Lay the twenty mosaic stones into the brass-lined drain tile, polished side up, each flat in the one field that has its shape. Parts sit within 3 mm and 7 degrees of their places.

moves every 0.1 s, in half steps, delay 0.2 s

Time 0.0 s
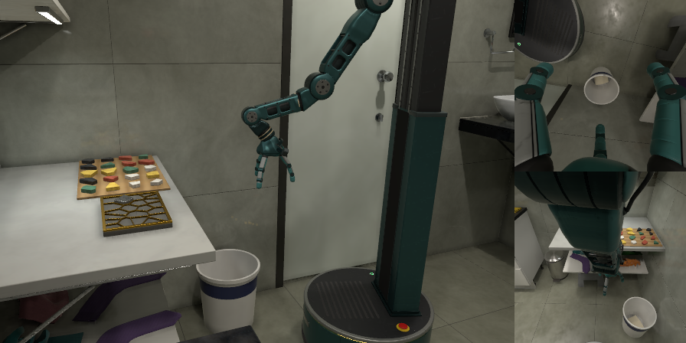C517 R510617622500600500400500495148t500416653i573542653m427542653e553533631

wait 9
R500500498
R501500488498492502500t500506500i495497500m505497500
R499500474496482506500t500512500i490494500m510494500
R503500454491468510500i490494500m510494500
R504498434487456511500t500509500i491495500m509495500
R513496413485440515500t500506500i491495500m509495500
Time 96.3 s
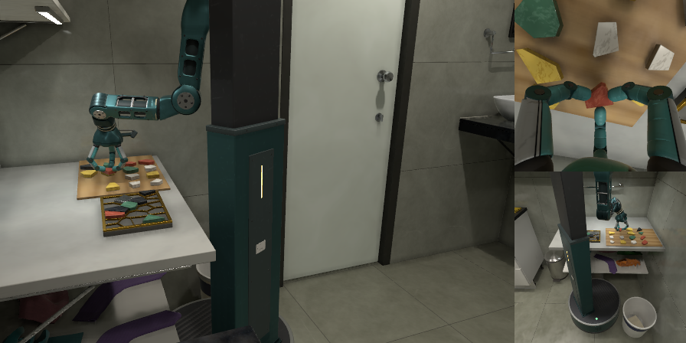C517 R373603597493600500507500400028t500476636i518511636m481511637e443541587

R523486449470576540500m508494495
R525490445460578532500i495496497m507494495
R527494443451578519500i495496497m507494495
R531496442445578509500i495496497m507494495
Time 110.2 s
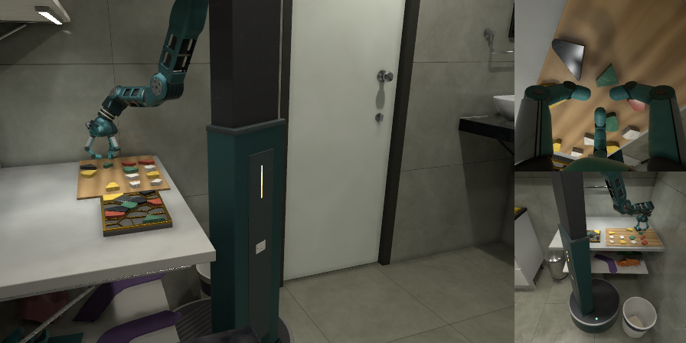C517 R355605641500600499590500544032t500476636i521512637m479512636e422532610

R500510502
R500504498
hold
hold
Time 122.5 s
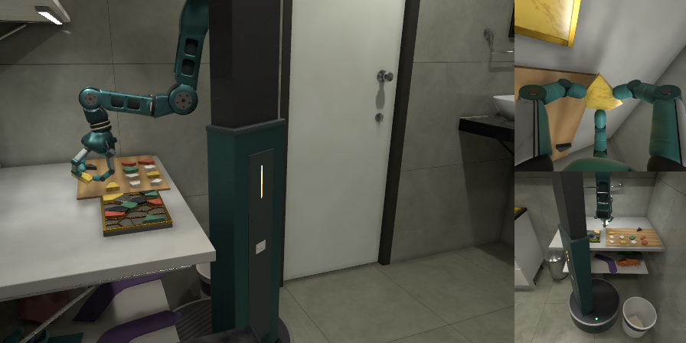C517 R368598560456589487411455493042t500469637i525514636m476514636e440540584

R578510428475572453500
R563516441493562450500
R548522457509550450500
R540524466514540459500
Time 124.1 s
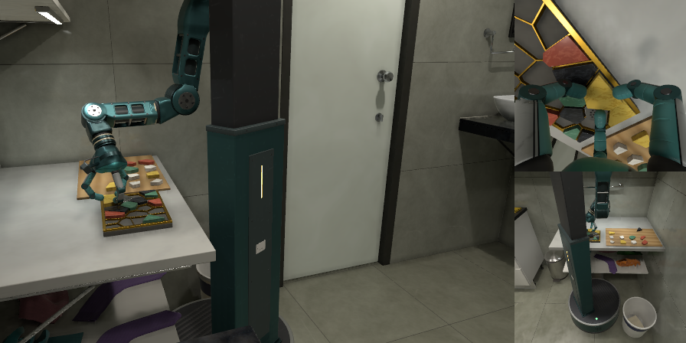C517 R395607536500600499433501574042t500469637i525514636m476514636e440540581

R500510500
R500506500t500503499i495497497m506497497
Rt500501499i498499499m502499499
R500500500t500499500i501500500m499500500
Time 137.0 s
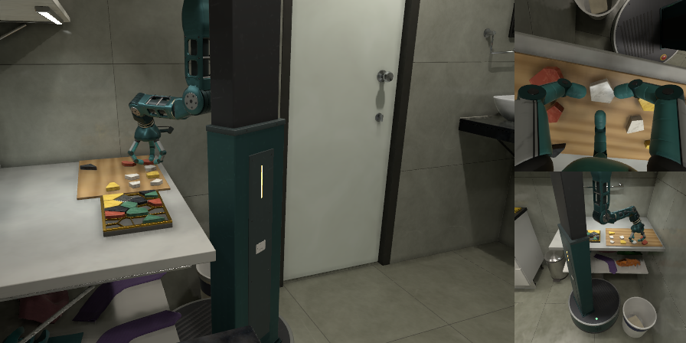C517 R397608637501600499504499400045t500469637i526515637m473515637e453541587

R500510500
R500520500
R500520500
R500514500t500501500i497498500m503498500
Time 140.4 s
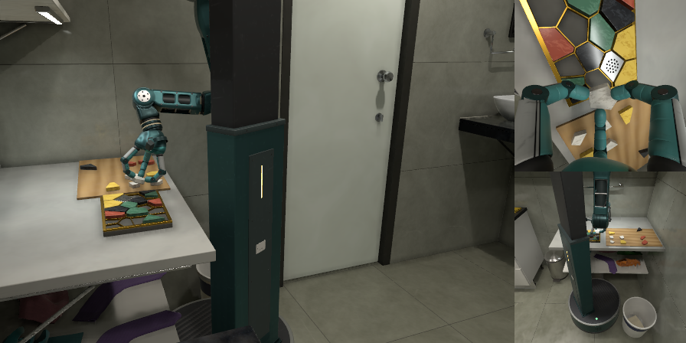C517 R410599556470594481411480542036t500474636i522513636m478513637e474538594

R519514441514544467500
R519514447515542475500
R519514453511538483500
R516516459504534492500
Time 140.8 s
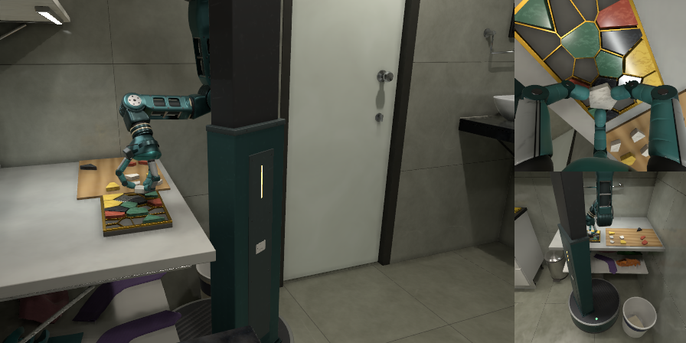C517 R415601543492599493429499570036t500474636i522513636m478513637e463540594

R510518472502524496500
R505516486500512500500
hold
hold
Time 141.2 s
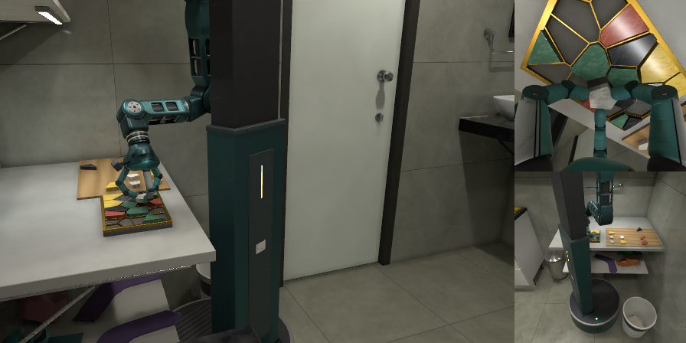C517 R418605534500600501448499585036t500474636i522513636m478513637e458541593

R500500500498500500500
hold
R500502500
R500506500500502502500
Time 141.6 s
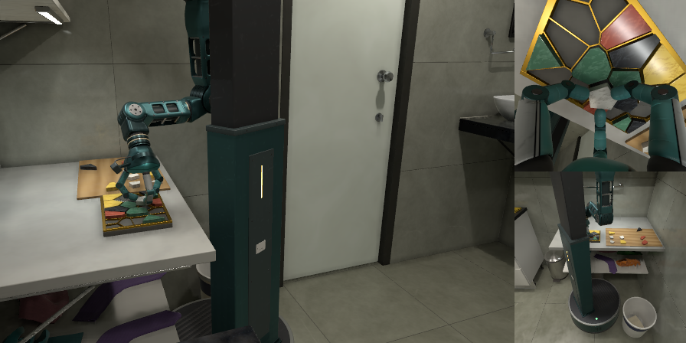C517 R419606534500600500449500586036t500474636i522513636m478513637e458541593

R500512502
R502516502498500502500
R502514502
R502510502
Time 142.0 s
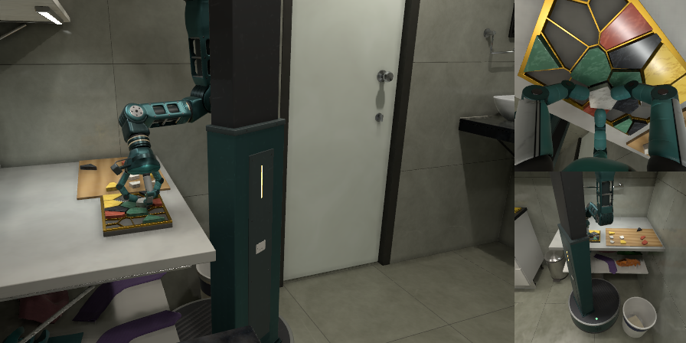C517 R419608534499600500450500587036t500474636i522513636m478513637e459541593

Rt500503499i494497497m506497497
R500504500t500501499i498499499m502499499
Rt500499500i501500500m499500500
R500500500t500498500i501501500m499501500
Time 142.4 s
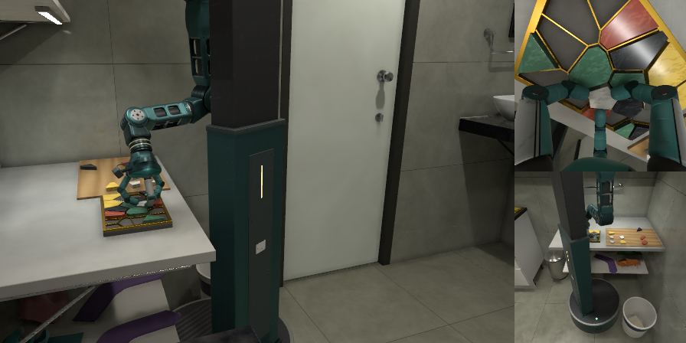C517 R419610534498600499450500586036t500474636i522513636m478513636e459541594

R500498500t500497500i502501500m498501501
Ri503501500m497502501
hold
Rm498501500
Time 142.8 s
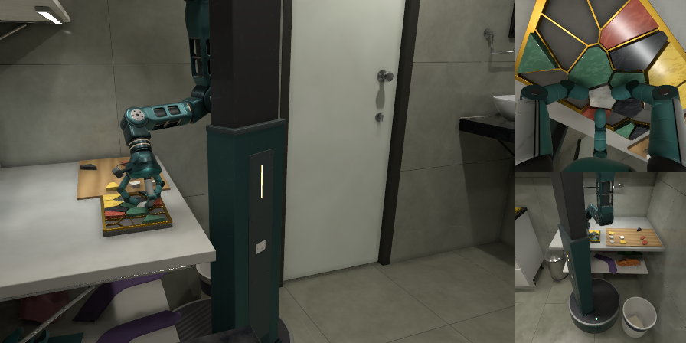C517 R419610534498600499450500586039t500471636i524514637m477514636e459541594

hold
R500498500
R500488502
R498476508500502500500t500498500i502501500m498501500
R492472534500508500500t500497501i503502501m497502501
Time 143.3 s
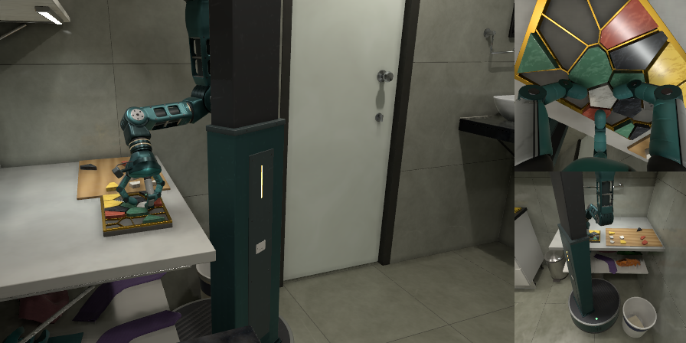C517 R419610534498600499450500586042t500470636i525515637m475515636e459541594

R484476565502512500500
R477486593502518500500
R472494611500522500500
R471498621500522498500
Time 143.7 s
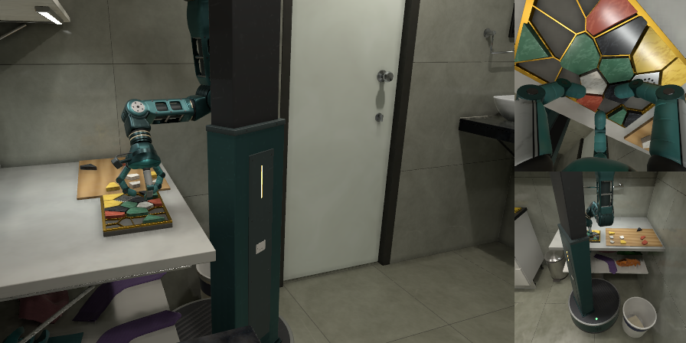C517 R416604544498600499455500590048t500468637i528516637m472516637e466540595

R471500623502522500500
R469500622502522504500
R469498622504524508500
R469496624505524516500
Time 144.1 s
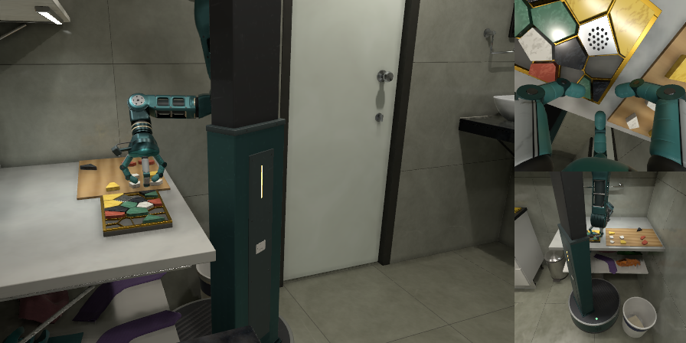C517 R411603566499600498469502595049t500467637i528516637m472516637e472539589

R471494625507522522500
R473494623511522521500
R471494623513524515500
R467496624514524509500
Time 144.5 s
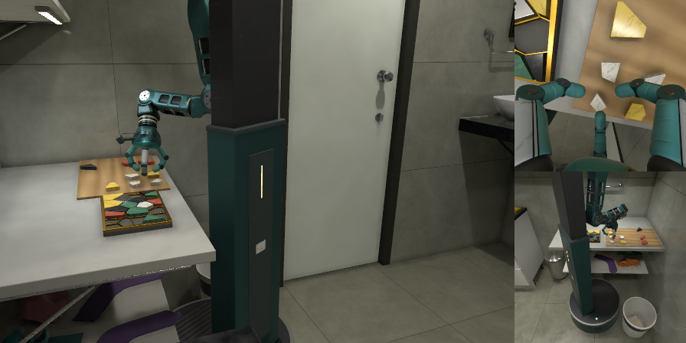C517 R405602592487599500486499599049t500467637i528516637m472516637e468539579

R467498624510524503500
R467500624508524500500
R469500624504524498500
R471500623500524494500
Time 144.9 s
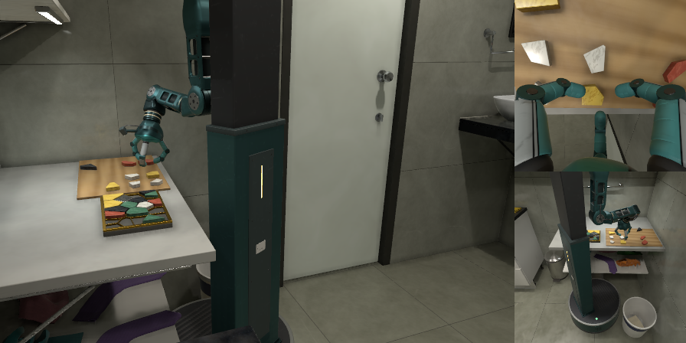C517 R399601618481598509504491600049t500467637i528516637m472516637e456541583

R472504617496522492500
R473512599489518485500
R478516575483514481500
R485516553485510483500
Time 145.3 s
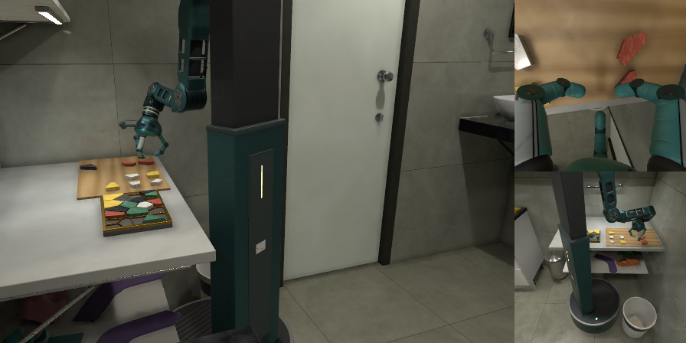C517 R393602645486598512521491597049t500467637i528516637m472516637e442539601

R492518534489506487500
R497516518
R500514508498502498500
R500508500
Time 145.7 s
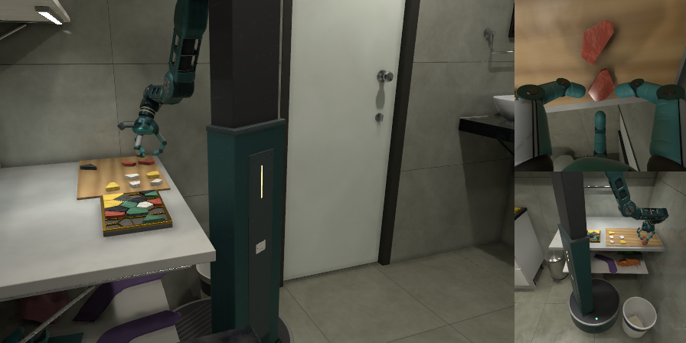C517 R389606657499600501528499596049t500467637i528516637m472516637e430532620

R500502500500500500500
hold
hold
R500512500
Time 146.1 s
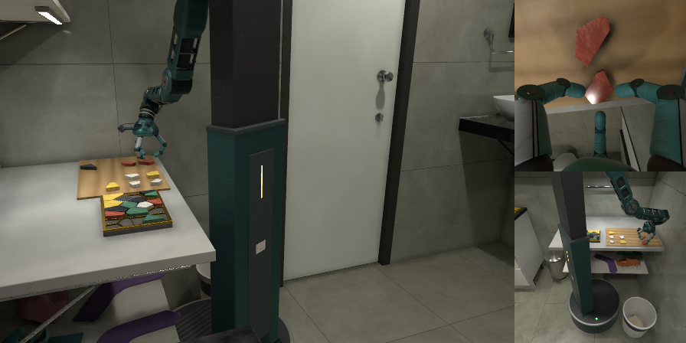C517 R389608658500600500528500596049t500467637i528516637m472516637e429530623

R500522498
R500522500
R500514500t500503500i498499499m502499499
R500508500t500505500i496498499m504498499
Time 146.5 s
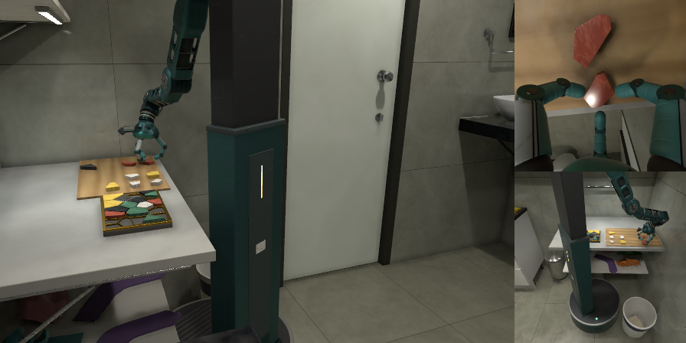C517 R390611658500600500528500596049t500467637i528516637m472516637e428530623

hold
R500500500i495497500m504497500
Ri495497500m505497500
Rt500502499i499500499m501499499
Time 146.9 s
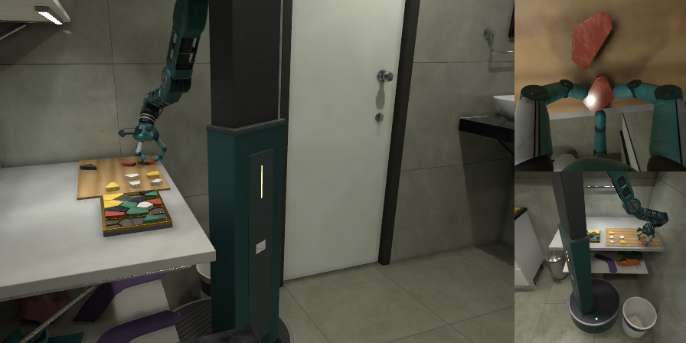C517 R389612658500600500528500596042t500472637i525515637m474515637e428529624

Rt500504498i497498497m503498497
Rt500505498i496498497m505497497
R500498500
R500490500
R498478498m505497497
R495462484500502500500t500505498i495497498m506496497
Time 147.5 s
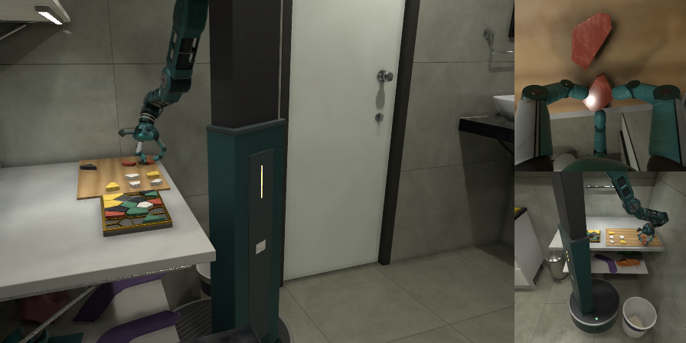C517 R389612658500600500528500596040t500472637i524514636m475514637e428529624

R492452466500504500500t500506497i495497497m507496496
R488462433500508500500i494496497
R483478405500512500500
R484492387500512500500
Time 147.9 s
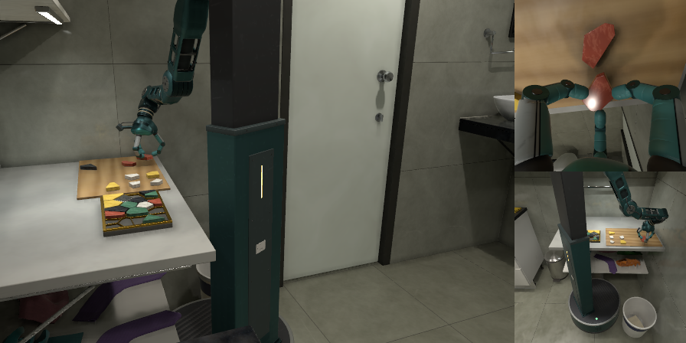C517 R388605655500600500530500596039t500473637i524514636m475514637e430532619

R486498385500510500500
R494500384498510500500
R500500384498510500500
R506500384500510502500
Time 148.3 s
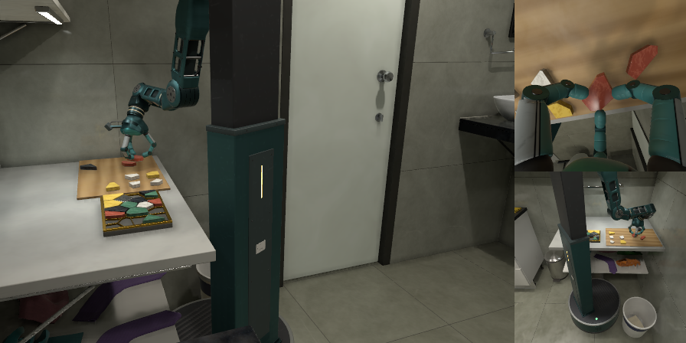C517 R385602632500600501537499593039t500473637i524514636m475514637e438539602

R512500385500510502500m508495496
R518500385498510502500
R524500385498510502500
R530500387498508500500
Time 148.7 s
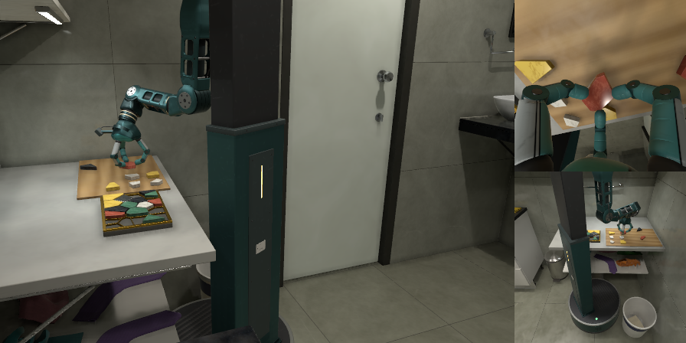C517 R386602607500600501544499590039t500473637i524514636m475514637e450541589

R536502390498508500500
R544502394498510502500
R548500400498510502500
R547502412498508502500
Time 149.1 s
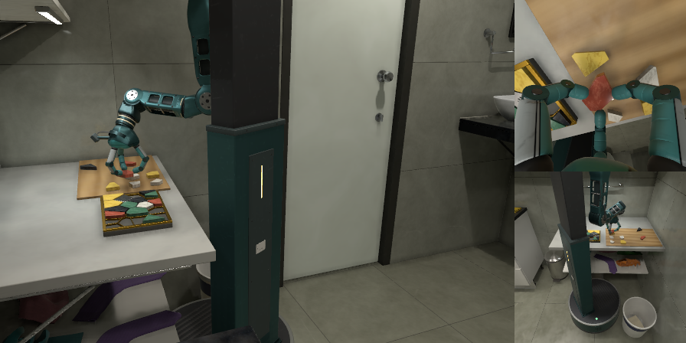C517 R392602583501600501550499586039t500473637i524514636m475514637e465540585

R542506426498508502500
R537510444498506500500
R530514458498504500500
R518516473500504500500
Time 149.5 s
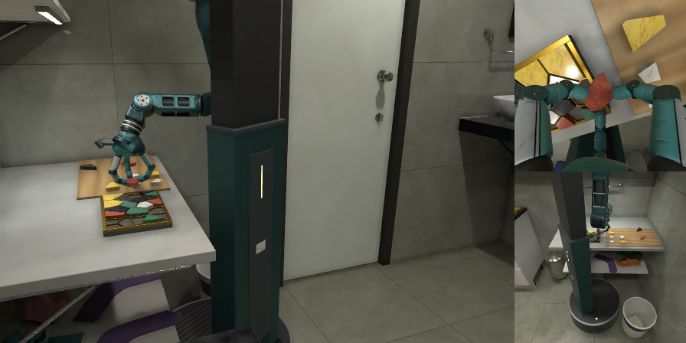C517 R402603563500600500556500583039t500473637i524514636m475514637e476538593

R509516486
R502510496
hold
R500500500498500500500
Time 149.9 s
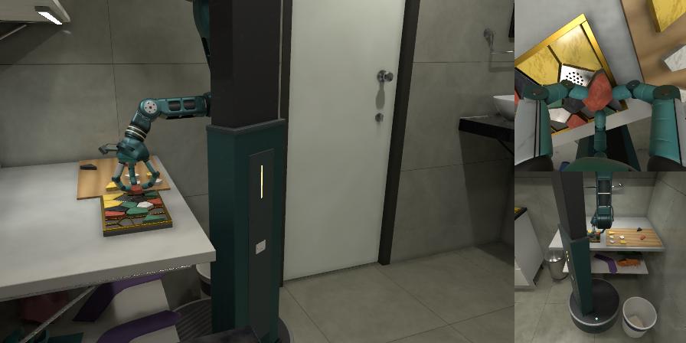C517 R406606557500600501558499581039t500473637i524514636m475514637e476537598

Rm508495495
hold
hold
R500506502498500502500
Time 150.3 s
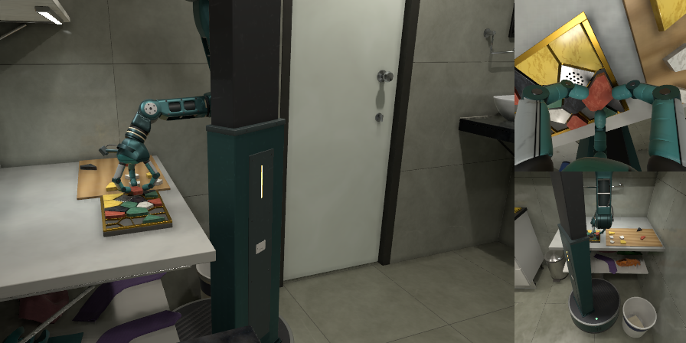C517 R406606557500600500558500581039t500473637i524514636m475514637e476537598

R500514504
R502516502498498502500
R502512500
R502508500
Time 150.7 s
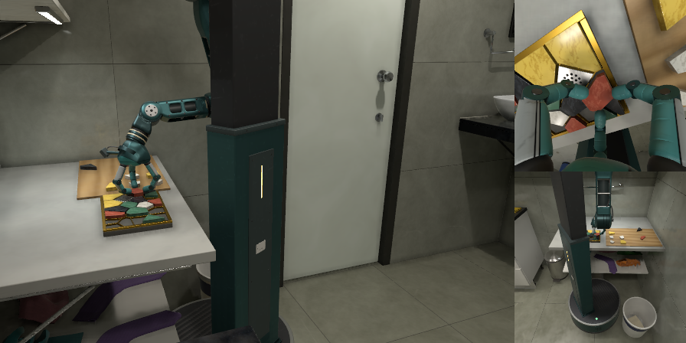C517 R406608557499600499558501581039t500473637i524514636m475514637e476537598

R500504500t500505497i496498498m506496496
R500504500t500502499i498499499m502498499
Rt500499500i501500500m499500500
R500500500t500498500i501501500m499501500
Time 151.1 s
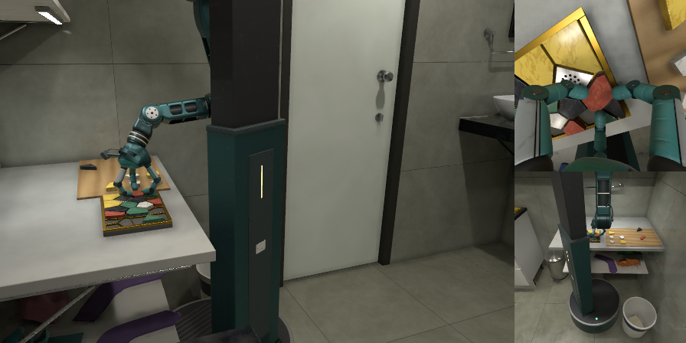C517 R407610557499600498558502582039t500472637i524514636m475514637e477537598

R500498500t500497500i502501500m498501500
Rt500497500i503502500m497502501
R500498500t500497500m498501500
hold
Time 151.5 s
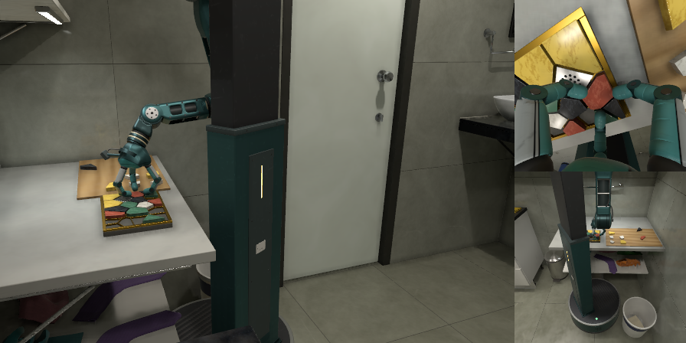C517 R407610557499600498558502582043t500470637i525514636m474515636e476537598

hold
R500488500
R496476504t500502499i499499500m502499500
R477474523500504500500t500501499i498499499m502499499
R456478542500508500500t500503499i495497498m505497498
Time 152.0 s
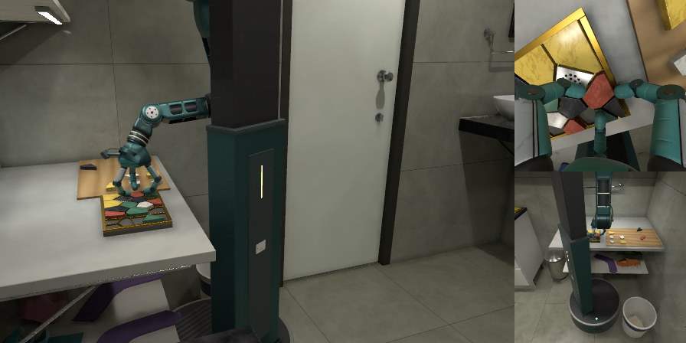C517 R407609557499600498558502582047t500468637i527516636m473516636e477537598

R438486563502510498500t500499500i499500500m501500500
R427492582502512498500t500502499i497498499m503498499
R429498594502512500500t500501500i502501501m499501501
R434500601502512500500
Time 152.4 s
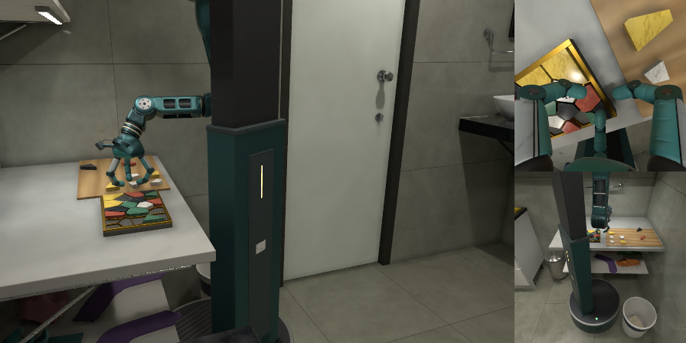C517 R398604566499600498561502579041t500470636i524514635m476514635e474538591

R440500607502512498500t500500501
R446500609502512498500
R454500612502512500500
R460500614502514500500
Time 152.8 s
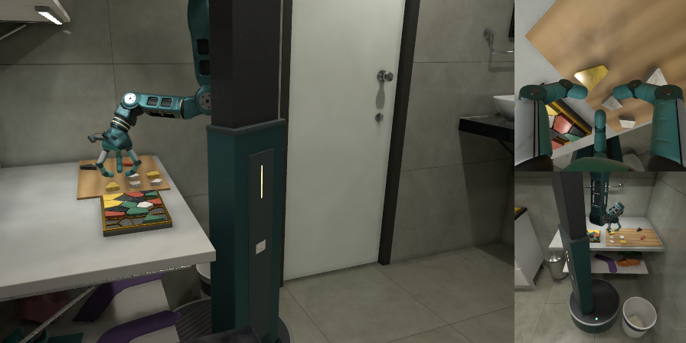C517 R384604587499600498569502573042t500471636i525515636m475514636e460541585

R468500616502514498500
R474500617502514498500
R482500617502514500500
R488500615502514500500
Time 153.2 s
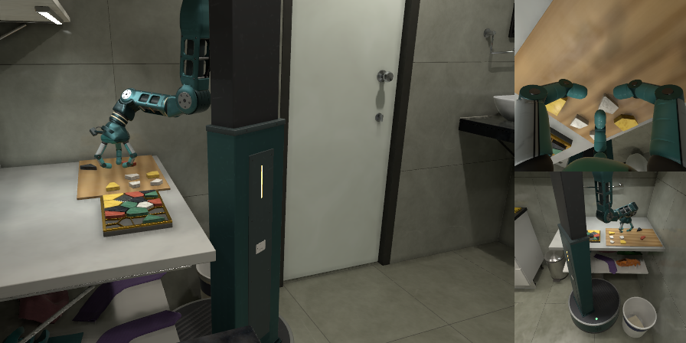C517 R375604612499600498575501566042t500470637i526515636m475514636e446541591

R494500606502512498500
R499502592502512498500
R502510572502512500500
R503516552502510500500
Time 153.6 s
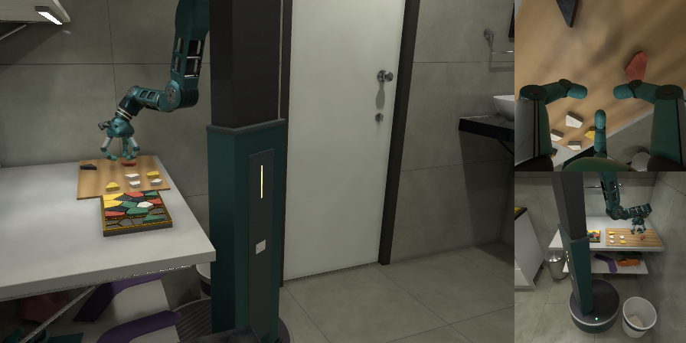C517 R373604636500600499582501558042t500470637i526515636m475514636e435538603

R502520530
R501518514502502500500
hold
R500502500
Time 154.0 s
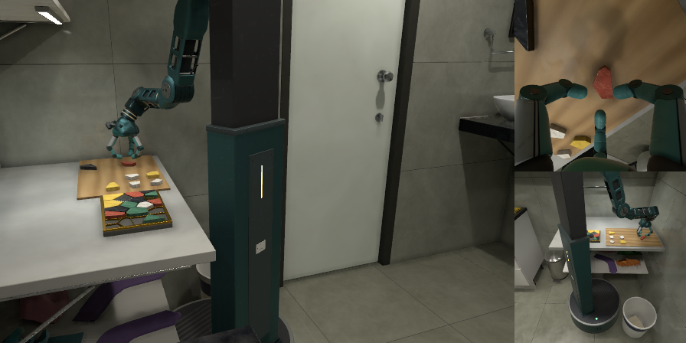C517 R373607649500600499585501552042t500470637i526515636m475514636e432535610

hold
hold
R500512500
R500522500
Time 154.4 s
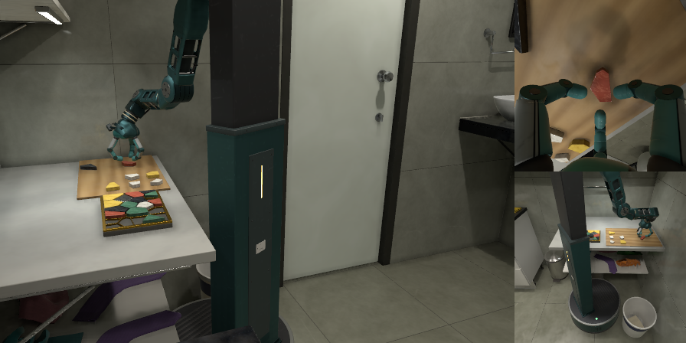C517 R373608649500600500585500552042t500470637i526515636m475514636e431535610

R500520500
R500514500t500504500i498499501m502499501
R500508498t500506500i496498501m504498501
Ri496498500m504498500
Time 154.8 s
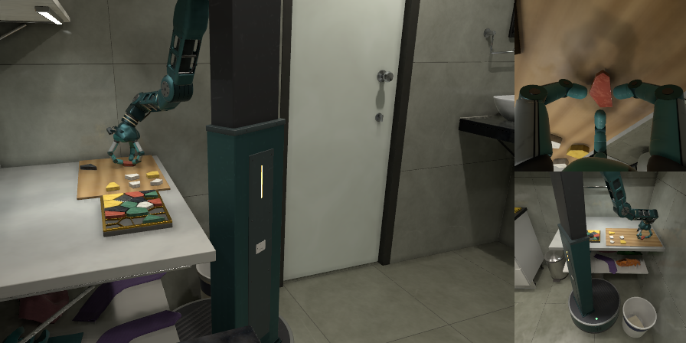C517 R373612649500600500585500552042t500470637i526515636m475514636e431535611

Rt500504500i495497500m505497500
R500500500t500498499i499499499m501499499
Rt500500499i496498498m504498498
Rt500503498i494496496m506496496
Rt500505498i493496496m507496496
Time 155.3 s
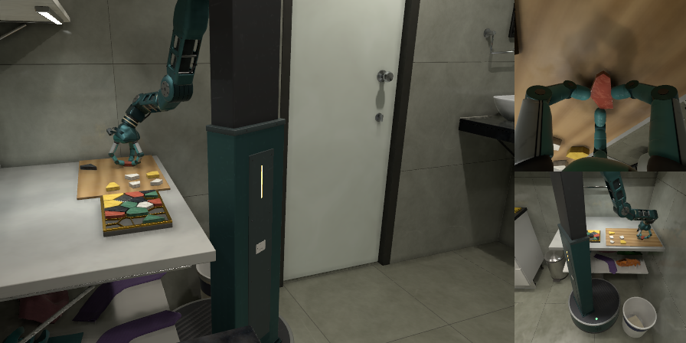C517 R373612649500600500585500552035t500475637i523513637m478513637e431535611

R500498500
R500488500t500505497m505497497
R500474496500496500500
R505460478502476500500
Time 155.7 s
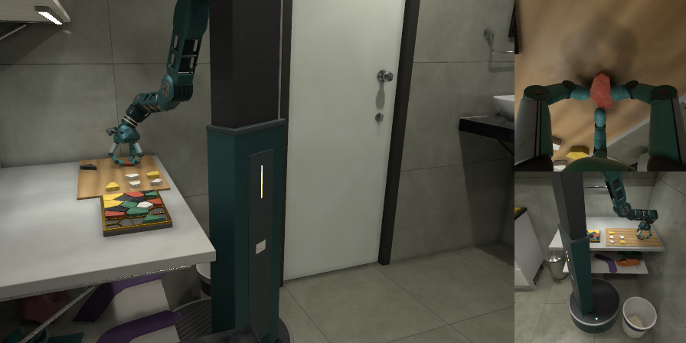C517 R373612649500600500585500552034t500474636i522513636m479512636e431535611

R512454459504454502500
R519460439509434511500
R522470427517420517500
R524480421525414521500
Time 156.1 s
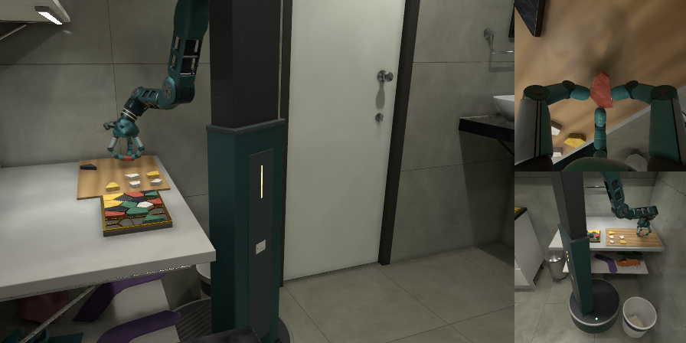C517 R375605644499600501575500566034t500474636i522513636m479512636e433536608

R526486421529414526500
R526488421529414524500i494495496m504496498
R524490419531414518500i494495496m504496498
R524494419531414512500i494495496m504496498
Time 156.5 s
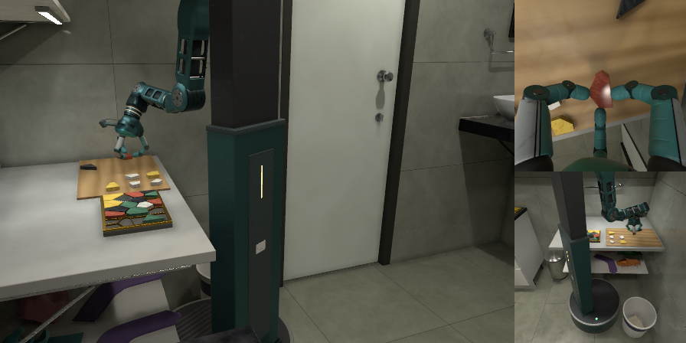C517 R379600629479597513524492597034t500474636i522513636m479512636e445540594

R524496419530412508500i494495496m504496497
R525496417528412504500i494494496m504496497
R525498415528412500500i494494496m504496497
R525500417528410500500i494494496m504496497
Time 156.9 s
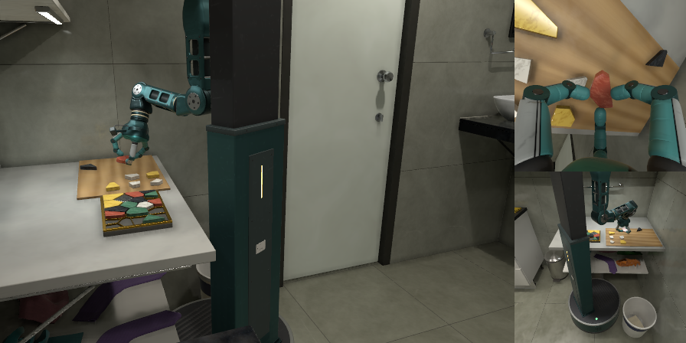C517 R384598611460590514463469588034t500474636i522513636m479512636e457541584

R525500417526410497500i494494496m504496498
R525500417526412497500i494494496m504496498
R523500417526410499500i494494496m504496498
R525500417524410501500i494494496m504496497
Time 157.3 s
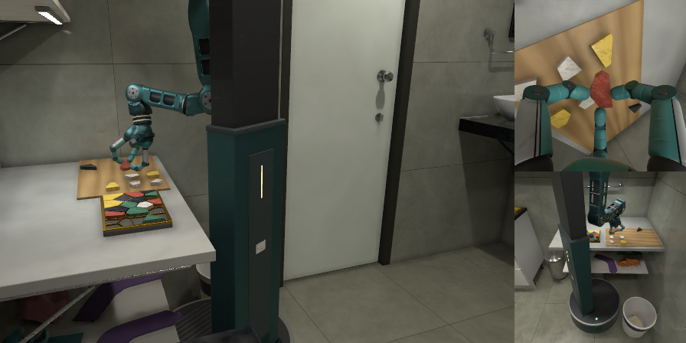C517 R390597590454589503416455530034t500474636i522513636m479512636e467540586

R523498415524410503500i494494496m504496497
R523500415522410505500i495494496m504496497
R523500415522410507500i495494496m503496498
R525500415522410509500i495494496m503496498
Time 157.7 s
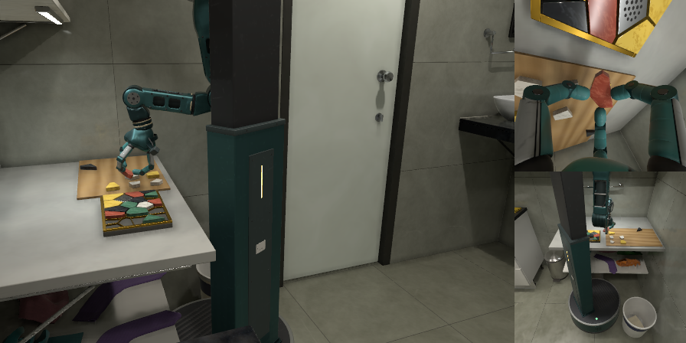C517 R395597572455589489419455462034t500474636i522513636m479512636e468539594

R523500415522410509500i495494496m503496498
R523502415524410509500i495494496m503496498
R523502415524410509500i495493496m503496498
R523502417526410507500i495493496m503496498
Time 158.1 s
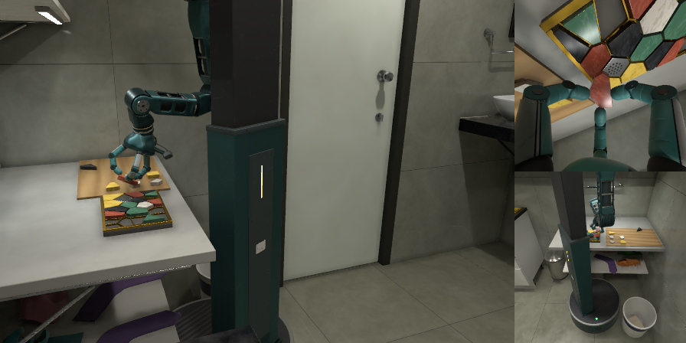C517 R400598553462589476466462414034t500474636i522513636m479512636e462540598

R523504417528410506500i495493496m503496498
R521506417530412502500i495493496m503496498
R521508417532412498500i496494496m502497498
R520508419534414494500i495493496m502496498
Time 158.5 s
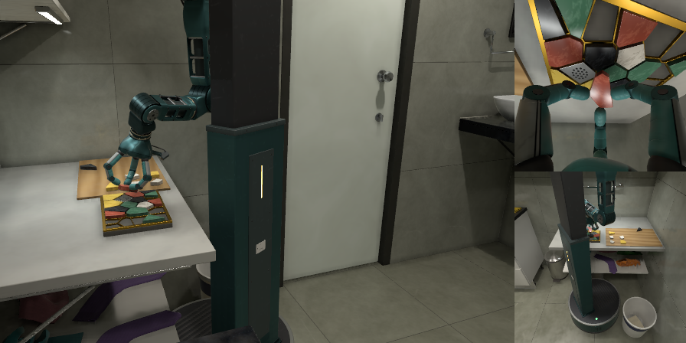C517 R404598537473592473522478405034t500474636i522513636m479512636e456541594

R520510421534416492500i496494497m501497499
R518514429533424490500i495494496m502496498
R515516439529434490500t500506497i495493496m503496498
R513514451518444493500i495493496m502496498
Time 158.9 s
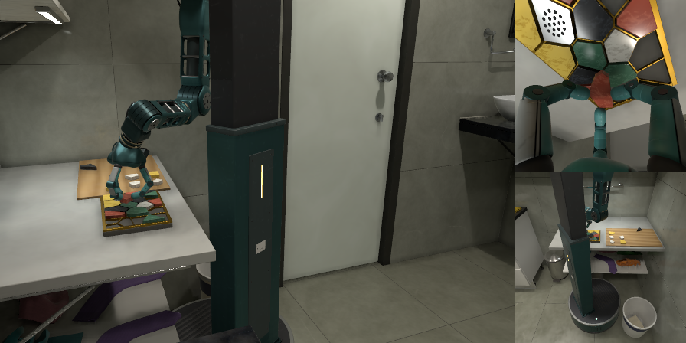C517 R409601520491599486576497435034t500474636i522513636m479512636e449541579

R512514461508454496500i495493496m502496498
R509516474502470498500t500505497i495493496m502496498
R505516486500484498500i495493496m502496498
Ri496494497m501496499
